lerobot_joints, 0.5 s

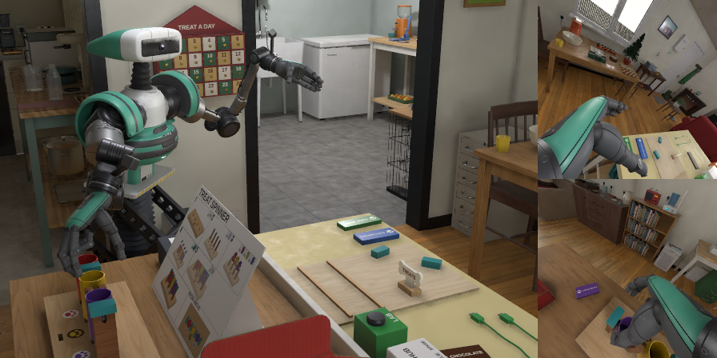R joints 52 52 27 63 -15 -97 69, 367 -798 1054, 32 -14 -93, -52 -86 -5, 79, tips 15 0 125, 24 94 126, 6 94 125, -10 40 66, -21 39 59. L joints 29 54 22 126 65 -81 92, 477 310 1223, 55 -74 -38, -77 -63 12, 96, tips 15 12 123, 21 -106 124, 4 -106 125, -13 -107 122, -28 -104 102. Torso joints 240. Base. Camera 1034 -1721 1592, -31 90 -32, 95 32 -1
{"right_j1.pos": 52.1, "right_j2.pos": 51.9, "right_j3.pos": 26.6, "right_j4.pos": 63.3, "right_j5.pos": -15.0, "right_j6.pos": -96.5, "right_j7.pos": 69.4, "right_grip.pos": 82, "right_thumb_x.pos": 14.6, "right_thumb_y.pos": 0.1, "right_thumb_z.pos": 124.8, "right_index_x.pos": 23.7, "right_index_y.pos": 93.7, "right_index_z.pos": 125.6, "right_middle_x.pos": 6.3, "right_middle_y.pos": 93.6, "right_middle_z.pos": 125.5, "right_ring_x.pos": -9.8, "right_ring_y.pos": 40.2, "right_ring_z.pos": 65.6, "right_little_x.pos": -21.4, "right_little_y.pos": 38.8, "right_little_z.pos": 59.5, "left_j1.pos": 29.2, "left_j2.pos": 53.7, "left_j3.pos": 22.2, "left_j4.pos": 125.7, "left_j5.pos": 65.0, "left_j6.pos": -80.5, "left_j7.pos": 92.0, "left_grip.pos": 100, "left_thumb_x.pos": 15.1, "left_thumb_y.pos": 12.0, "left_thumb_z.pos": 123.1, "left_index_x.pos": 21.1, "left_index_y.pos": -105.7, "left_index_z.pos": 124.2, "left_middle_x.pos": 4.0, "left_middle_y.pos": -106.2, "left_middle_z.pos": 125.3, "left_ring_x.pos": -12.5, "left_ring_y.pos": -106.9, "left_ring_z.pos": 121.5, "left_little_x.pos": -28.1, "left_little_y.pos": -104.4, "left_little_z.pos": 102.2, "t1.pos": 240.2, "forward.pos": 0.0, "left.pos": 0.0, "turn_left.pos": 0.0}

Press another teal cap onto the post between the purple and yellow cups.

{"right_j1.pos": 69.8, "right_j2.pos": 58.1, "right_j3.pos": 17.0, "right_j4.pos": 51.7, "right_j5.pos": -5.6, "right_j6.pos": -97.0, "right_j7.pos": 48.0, "right_grip.pos": 82, "right_thumb_x.pos": 14.7, "right_thumb_y.pos": -0.6, "right_thumb_z.pos": 124.5, "right_index_x.pos": 23.6, "right_index_y.pos": 94.4, "right_index_z.pos": 125.7, "right_middle_x.pos": 6.1, "right_middle_y.pos": 93.9, "right_middle_z.pos": 125.5, "right_ring_x.pos": -9.8, "right_ring_y.pos": 40.3, "right_ring_z.pos": 65.8, "right_little_x.pos": -21.3, "right_little_y.pos": 39.2, "right_little_z.pos": 59.5, "left_j1.pos": 29.3, "left_j2.pos": 53.7, "left_j3.pos": 22.2, "left_j4.pos": 125.7, "left_j5.pos": 65.0, "left_j6.pos": -80.5, "left_j7.pos": 92.0, "left_grip.pos": 100, "left_thumb_x.pos": 15.1, "left_thumb_y.pos": 12.0, "left_thumb_z.pos": 123.1, "left_index_x.pos": 21.1, "left_index_y.pos": -105.6, "left_index_z.pos": 124.2, "left_middle_x.pos": 4.0, "left_middle_y.pos": -106.2, "left_middle_z.pos": 125.3, "left_ring_x.pos": -12.5, "left_ring_y.pos": -106.9, "left_ring_z.pos": 121.5, "left_little_x.pos": -28.1, "left_little_y.pos": -104.4, "left_little_z.pos": 102.2, "t1.pos": 240.2, "forward.pos": -0.2, "left.pos": 0.1, "turn_left.pos": 0.0}
